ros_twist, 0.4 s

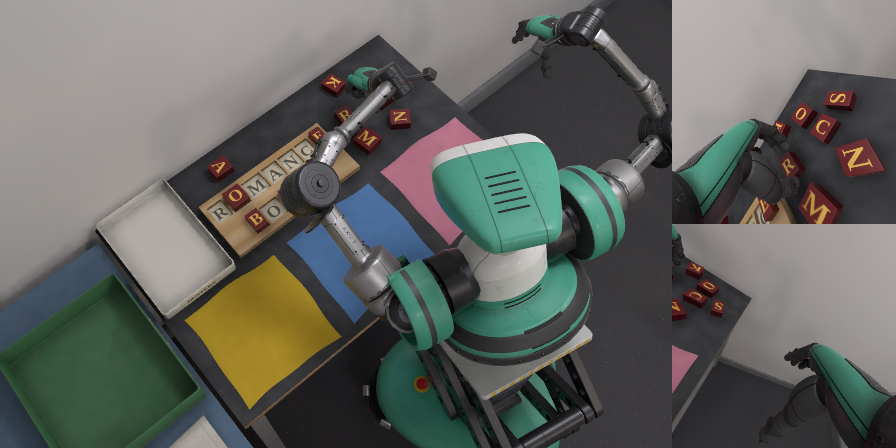R 495 -348 179, 0 0 -100, 100 0 0, 96, tips 15 -12 123, 21 106 124, 4 106 125, -13 107 122, -28 104 102. L 627 19 88, 1 20 -98, -99 12 1, 41, tips 15 -19 124, 24 -75 125, 7 -75 125, -10 -40 66, -22 -39 60. Base. Camera -265 517 1520, 40 -18 -90, -47 -88 -4

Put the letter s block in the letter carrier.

right_twist: {linear: {x: 0.000, y: 0.000, z: 0.000}, angular: {x: 0.00, y: 0.00, z: 0.00}}
right_gripper: {position: 0.096}
right_thumb: {thumb_x: 0.000, thumb_y: 0.000, thumb_z: 0.000}
right_index: {index_x: 0.000, index_y: 0.000, index_z: 0.000}
right_middle: {middle_x: 0.000, middle_y: 0.000, middle_z: 0.000}
right_ring: {ring_x: 0.000, ring_y: 0.000, ring_z: 0.000}
right_little: {little_x: 0.000, little_y: 0.000, little_z: 0.000}
left_twist: {linear: {x: 0.034, y: -0.083, z: -0.004}, angular: {x: -0.01, y: -0.01, z: -0.64}}
left_gripper: {position: 0.041}
left_thumb: {thumb_x: 0.000, thumb_y: 0.000, thumb_z: 0.000}
left_index: {index_x: 0.000, index_y: 0.000, index_z: 0.000}
left_middle: {middle_x: 0.000, middle_y: 0.000, middle_z: 0.000}
left_ring: {ring_x: 0.000, ring_y: 0.000, ring_z: 0.000}
left_little: {little_x: 0.000, little_y: 0.000, little_z: 0.000}
cmd_vel: {linear: {x: 0.000, y: 0.000}, angular: {z: 0.000}}
